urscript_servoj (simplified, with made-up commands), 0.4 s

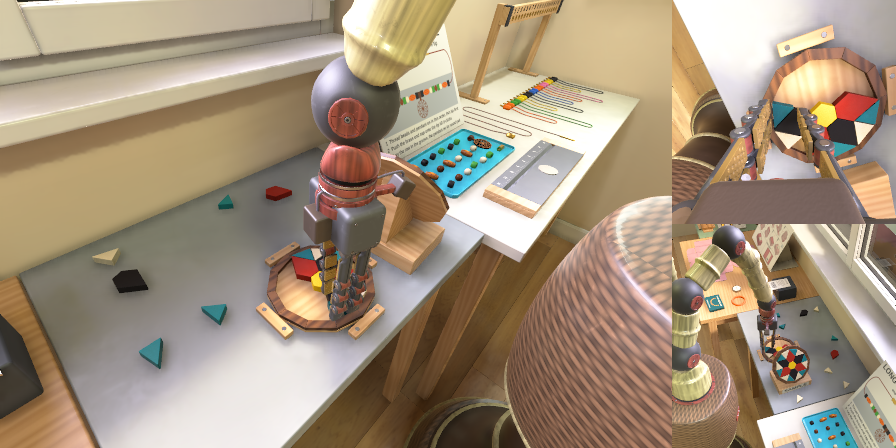R joints -56 17 38 105 1 19 -43, 288 384 809, 0 1 -100, 99 14 0, 33. Torso joints 223. Camera 7 527 1202, 69 -33 -64, -39 -92 5
servoj([-0.9762, 0.2915, 0.6694, 1.8258, 0.0178, 0.3393, -0.7487])
rq_move(190)
set_torso([0.223])

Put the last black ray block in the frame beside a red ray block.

servoj([-0.9810, 0.3566, 0.6099, 1.7156, 0.0084, 0.4505, -0.6894])
rq_move(161)
